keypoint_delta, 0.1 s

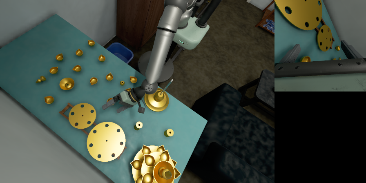R -23 712 198, -74 56 -36, -57 -82 -9, 110. Camera 808, 13 91 39, 99 -15 0

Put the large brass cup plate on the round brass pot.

R512520497494485469536468435
